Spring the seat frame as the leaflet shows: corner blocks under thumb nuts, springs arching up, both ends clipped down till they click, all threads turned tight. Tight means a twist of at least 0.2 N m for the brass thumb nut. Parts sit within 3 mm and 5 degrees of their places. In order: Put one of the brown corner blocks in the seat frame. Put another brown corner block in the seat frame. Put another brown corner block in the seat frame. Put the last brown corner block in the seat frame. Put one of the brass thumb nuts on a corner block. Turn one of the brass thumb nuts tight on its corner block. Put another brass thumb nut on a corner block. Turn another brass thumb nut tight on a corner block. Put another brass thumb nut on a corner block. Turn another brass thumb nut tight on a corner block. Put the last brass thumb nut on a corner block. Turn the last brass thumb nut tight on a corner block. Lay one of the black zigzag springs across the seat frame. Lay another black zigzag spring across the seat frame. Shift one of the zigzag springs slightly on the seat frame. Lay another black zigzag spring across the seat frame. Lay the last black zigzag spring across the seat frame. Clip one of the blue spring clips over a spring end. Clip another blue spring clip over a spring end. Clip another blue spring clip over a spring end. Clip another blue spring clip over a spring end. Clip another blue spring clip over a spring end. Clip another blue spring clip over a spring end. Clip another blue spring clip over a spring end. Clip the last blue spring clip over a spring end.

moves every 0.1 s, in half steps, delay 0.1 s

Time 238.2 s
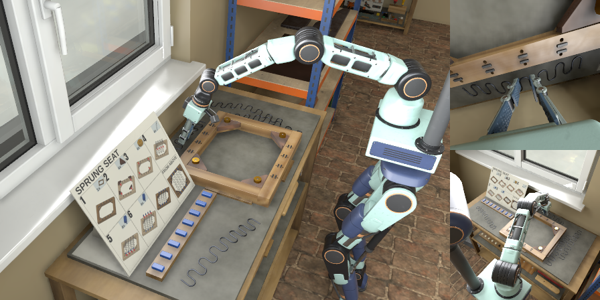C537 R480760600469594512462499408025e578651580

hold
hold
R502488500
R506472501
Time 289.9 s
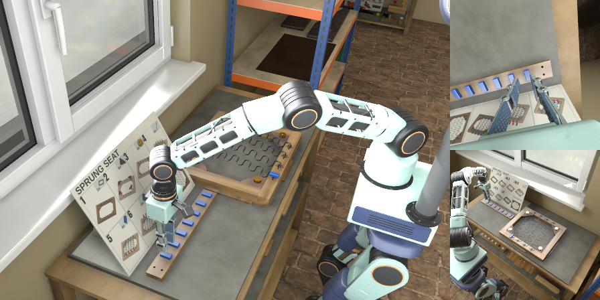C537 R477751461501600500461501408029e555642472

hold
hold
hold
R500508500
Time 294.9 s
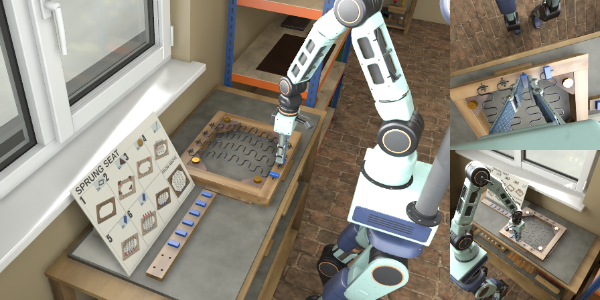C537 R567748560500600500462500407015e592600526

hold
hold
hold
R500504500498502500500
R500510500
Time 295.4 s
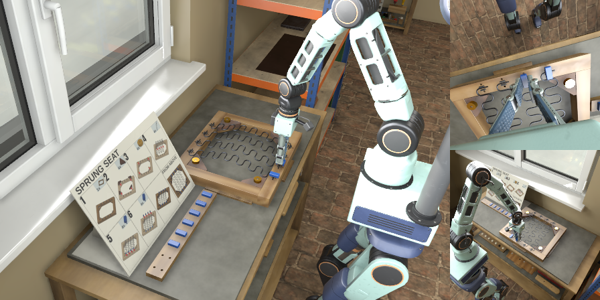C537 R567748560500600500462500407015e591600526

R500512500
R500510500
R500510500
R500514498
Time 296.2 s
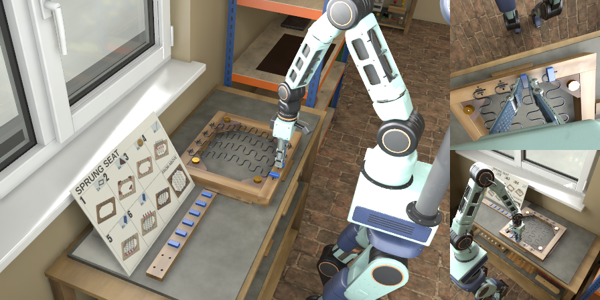C537 R567752560500600500461500408015e589603529

R500524498
R500502500500500500500
hold
hold
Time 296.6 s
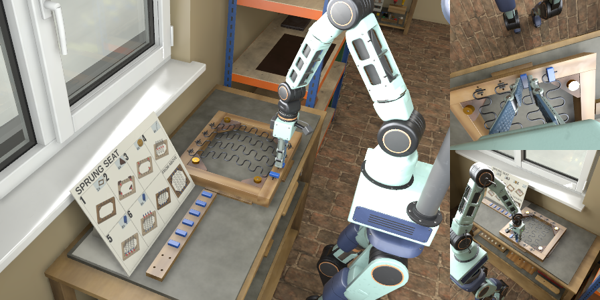C537 R567752560500600500462500408015e589603529

hold
hold
hold
R500500500500500500510
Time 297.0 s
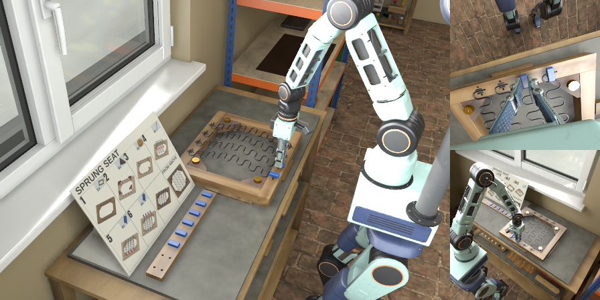C537 R567752560500600500461500408015e589603529

R500500500498500500509
R500500500
hold
hold
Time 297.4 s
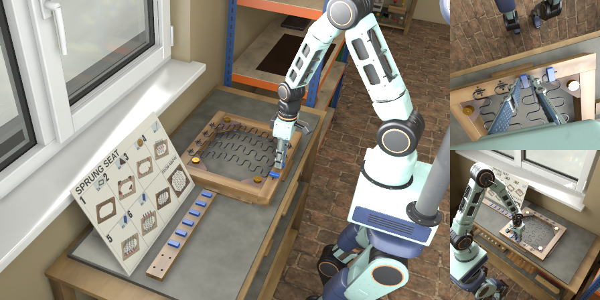C537 R567752560500600499461499408024e589603530

hold
R498488500
R495474495500500500505
R481466479
R461468459
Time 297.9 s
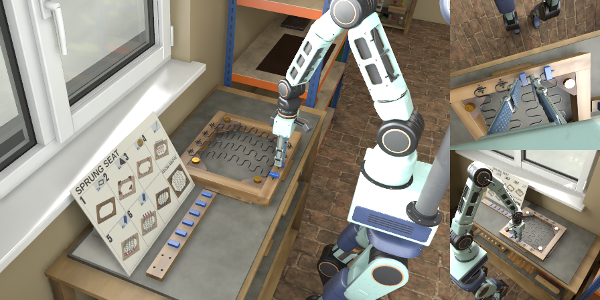C537 R565747558500600499461499408029e591600525

R441480442
R431494431
R424500427
R422500424
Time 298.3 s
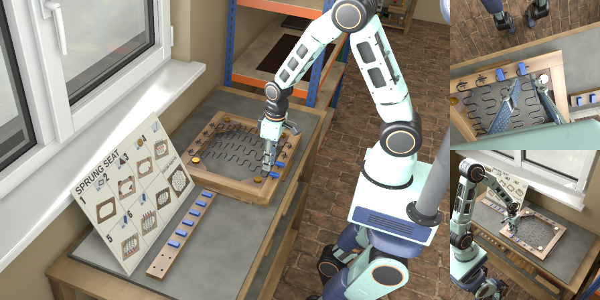C537 R552745546500600499461500408029e588599517

R426500425
R424500425501500502500
R426500427
R424500425
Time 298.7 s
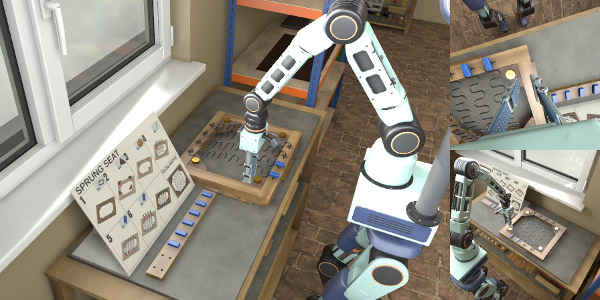C537 R534745527500600500461500408029e580603505

R424500425
R426500427
R424500425e471528453
R426500427
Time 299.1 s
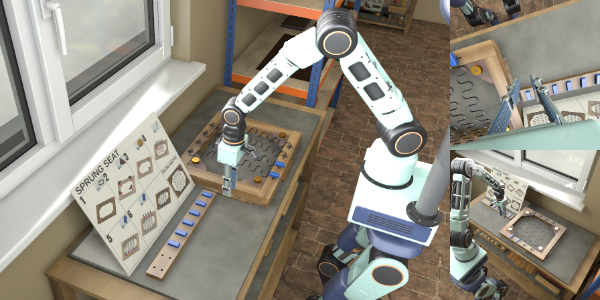C537 R519745512500600500461500408029e575607497

R426500427
R424500427
R424500425
R425500423
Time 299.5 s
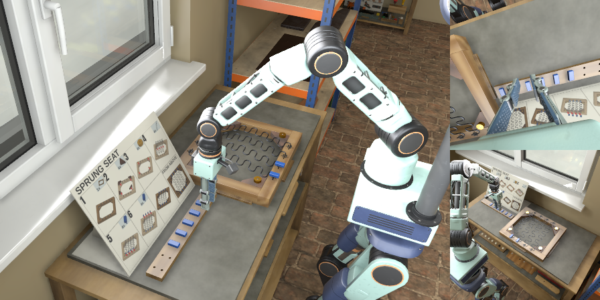C537 R502745496500600500461500408029e568615488

R428504426
R429510424
R438522428
R450530436
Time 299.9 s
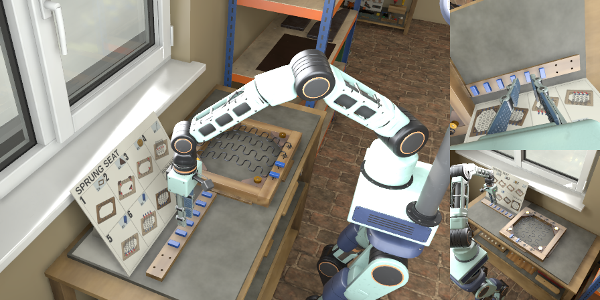C537 R487746479500600500461501408029e561626480

R469530453
R485522471
R495512488
hold
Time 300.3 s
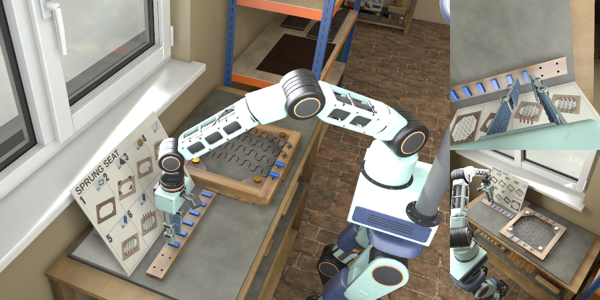C537 R481752470500600500461500408029e556636476

R500500502
hold
R500502500
R500510500500498500500
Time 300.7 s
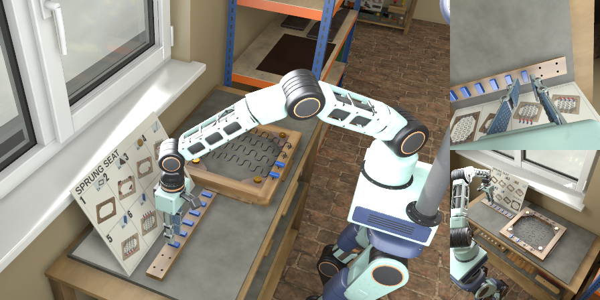C537 R481752470500600500461500408029e556636476

R500518500
R498524500
R498526500
R500524500
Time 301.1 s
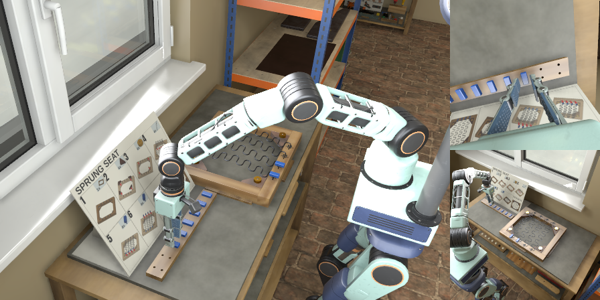C537 R481756470500600500462500407029e555638476

R502518500
R500508500
hold
R500500500
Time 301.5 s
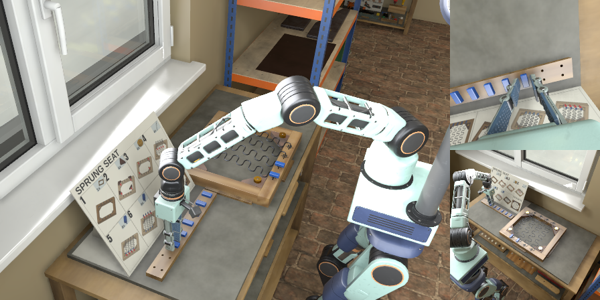C537 R481760470500600500462500407029e554641476

R500500500500500500479
R500500500
hold
hold
hold
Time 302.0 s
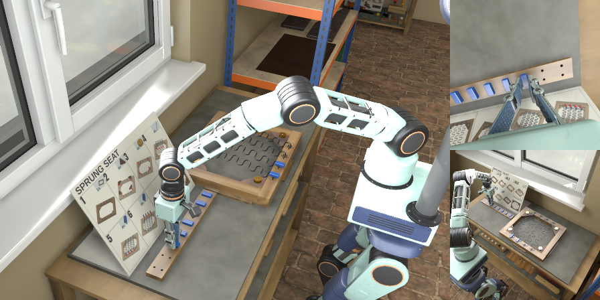C537 R481760470500600500462500407016e554641476

hold
hold
hold
R500486500
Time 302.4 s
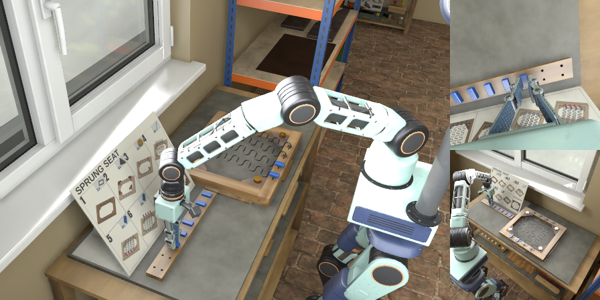C537 R481760470500600500462500407015e554640476

R505470497
R528460488
R555456477
R576452468e554426473
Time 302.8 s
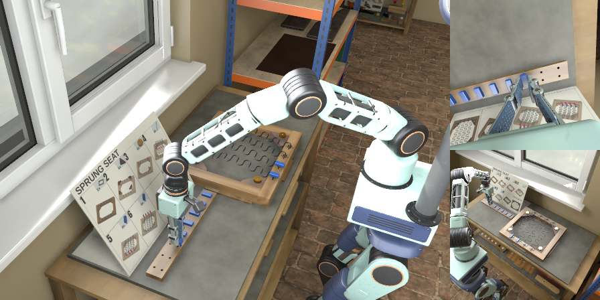C537 R487752468499600500462499407015e559631474

R589452467
R594454479
R598456496
R594464526
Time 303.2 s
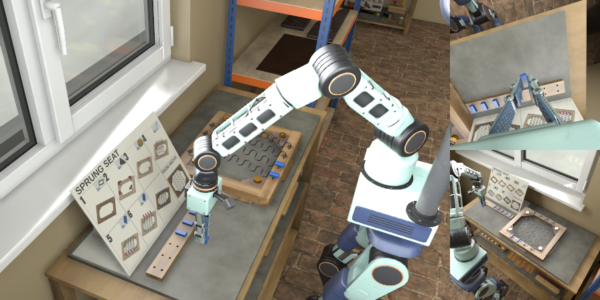C537 R504743463498600500462499407015e571618471

R588474553
R576482573
R569488586
R561492592
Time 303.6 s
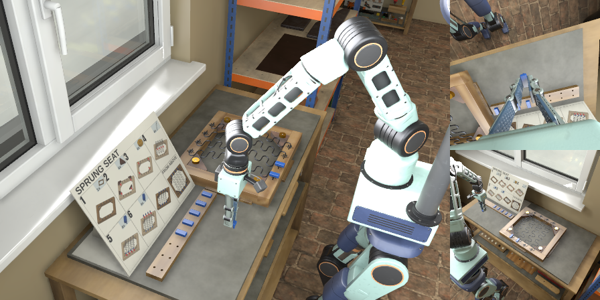C537 R523737476499600500462499407015e583604477

R556496597
R551498598
R551500600
R549500599
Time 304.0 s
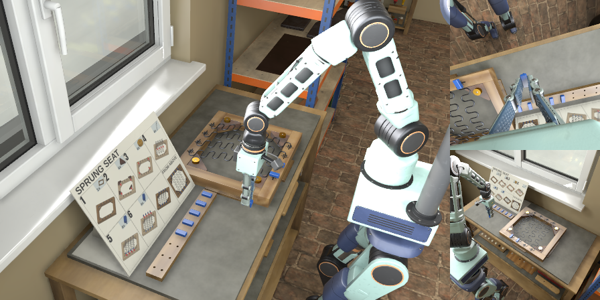C537 R535736497499600500462499407015e590598488

R548500597
R547500599
R547500599
R547500599
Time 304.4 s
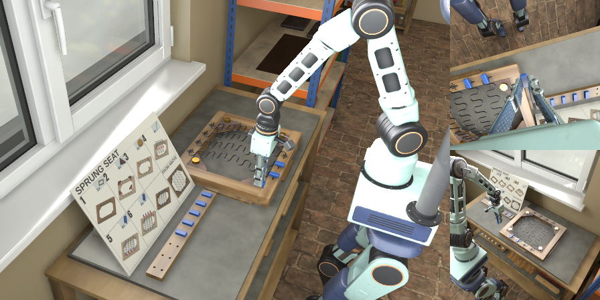C537 R546736519499600499462499407015e594595499

R549500599e506498534
R549500599e504500534
R547500599e504502540
R549500601
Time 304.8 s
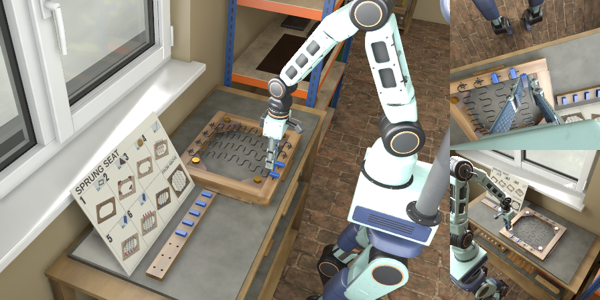C537 R557736543499600499462499407015e596594510

R549500601
R549504599
R544512596
R540530585
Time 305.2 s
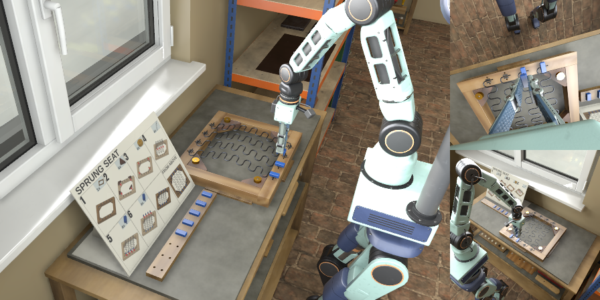C537 R567737563500600499462499407015e597595519

R532546568
R517548539
R505536512
R500518500
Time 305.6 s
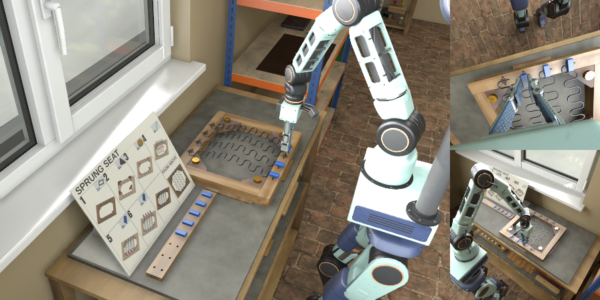C537 R572746575500600499462499407015e592602532

hold
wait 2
R500500500
R500502500
R500508500500502498500
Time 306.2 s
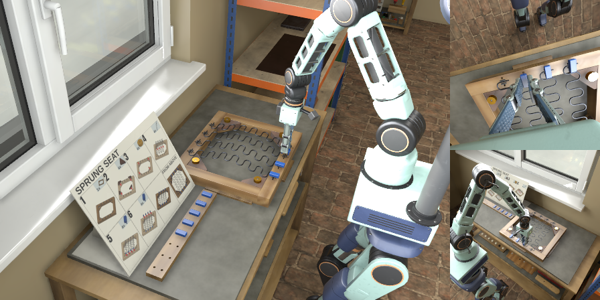C537 R573747575500600500462500407015e592602533

R500510500
R500512500
R502512500
R501512502
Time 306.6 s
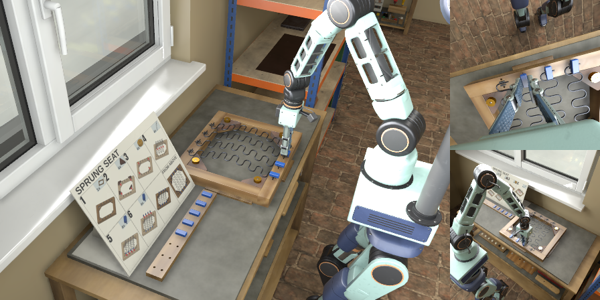C537 R573750575501600500461501408015e591603533

R500510500
R500510500
R500512500
R500512500
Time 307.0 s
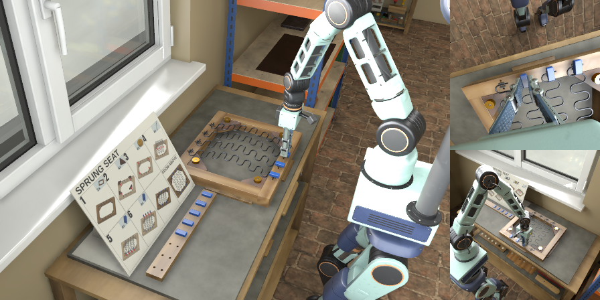C537 R573752575501600500461500408015e590604535

R500514500
R500518500
R500522500
R500502502
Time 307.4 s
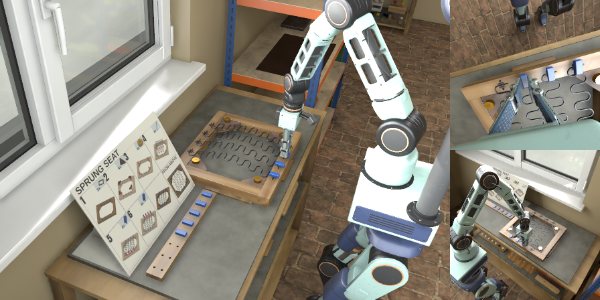C537 R573752575500600500461500408015e589605536

hold
R500502500
hold
hold
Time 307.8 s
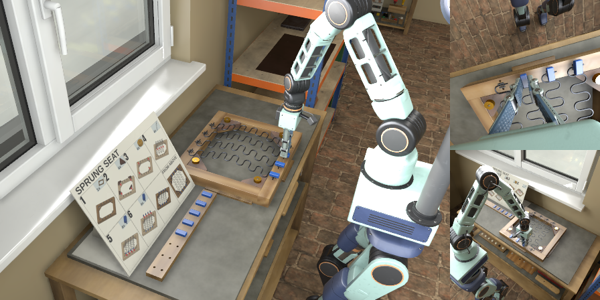C537 R573752575500600500461500408015e590605536

hold
R500502500500500500510
R500502500499500498509
hold
hold
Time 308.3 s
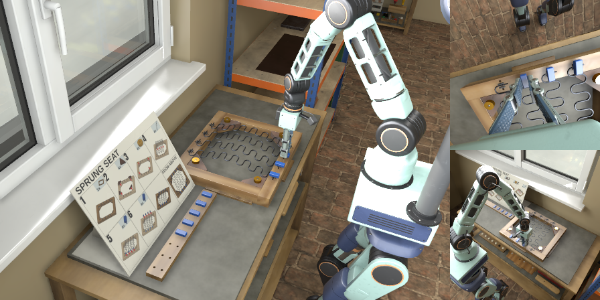C537 R573752575501600500461500408021e589605536

hold
hold
R500496500
R499486498
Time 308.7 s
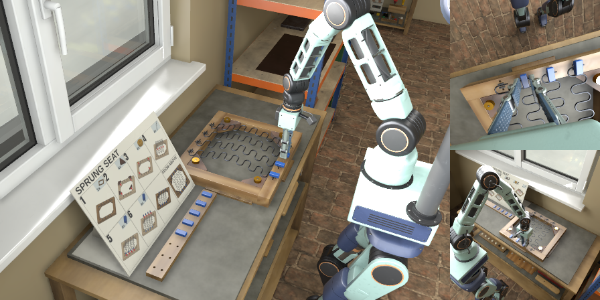C537 R573752575501600500461500408024e589605536

R495474495500500500505
R479466476
R459466459
R441478440
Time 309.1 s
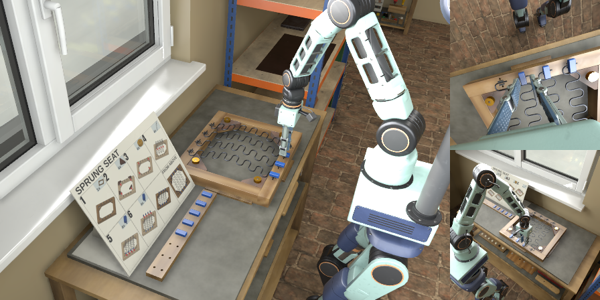C537 R569746571501600500461500408029e590601528

R428494426500500500500
R423500421
R423500422
R425500423500500502500
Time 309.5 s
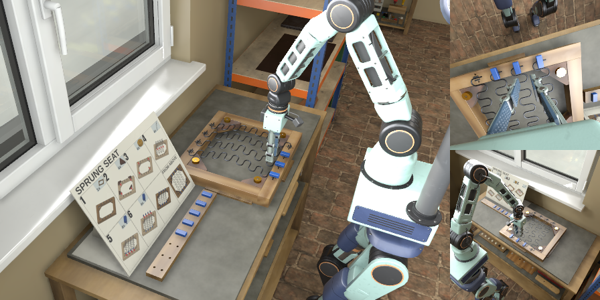C537 R554744555501600500461501408029e585601517

R425500421
R423500421
R423500422
R425500423e471518451
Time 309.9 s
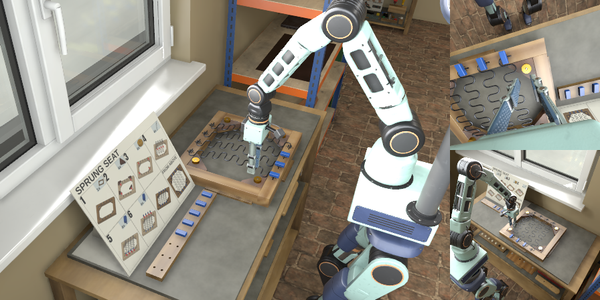C537 R539744540501600500461501408029e580603509

R425500421e472520449
R425500423500498502500e475522454
R423500422
R425500423
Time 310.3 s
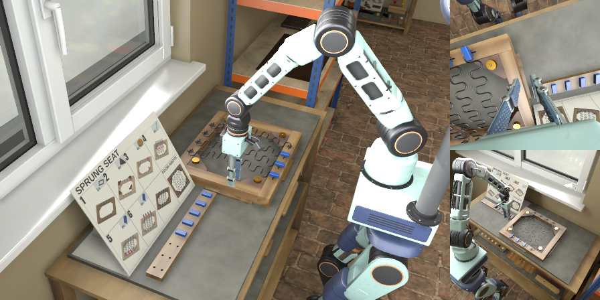C537 R523744523501600500462501408029e574607498

R425500423
R425500423
R425500423
R425504421
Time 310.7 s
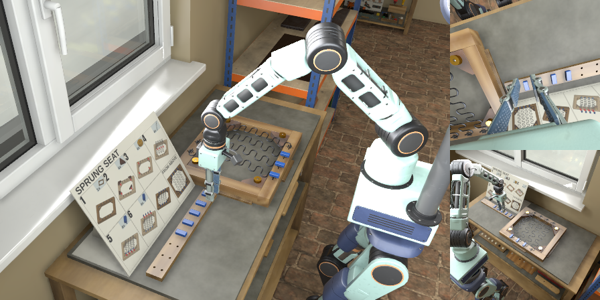C537 R504745504501600500462501407029e566617487

R429510422
R438520426
R449530433
R465530450
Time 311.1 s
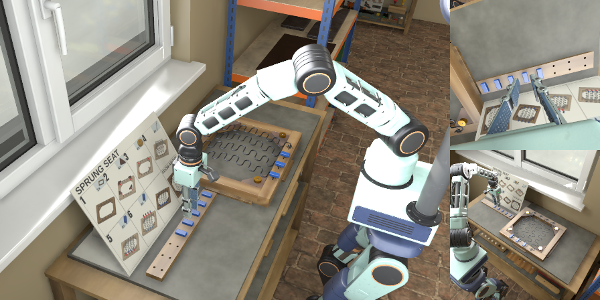C537 R489748487501600500462501408029e559628480

R483522471
R493512488
hold
R500500500500500502500
